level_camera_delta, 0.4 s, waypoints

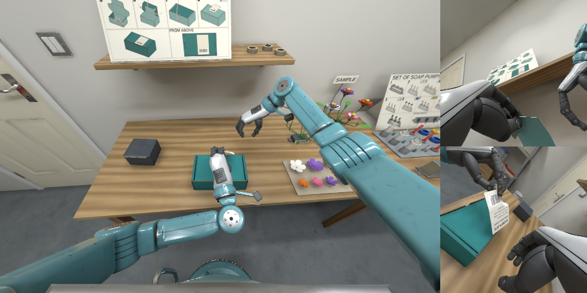R 120 432 462, 0 100 2, -100 0 3, 30, tips 15 24 125, 21 69 125, 4 69 126. L 6 399 337, 4 37 93, 43 83 -35, 0, tips 14 -45 121, 22 -50 124, 3 -47 124. Base. Head 0 48. Camera 586, 0 74 67, 100 0 0

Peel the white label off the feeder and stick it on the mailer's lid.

R500500500500500500501t500500500i500500501m500500500 L503517493501484478500t503473485i496527482m501506497 E500499
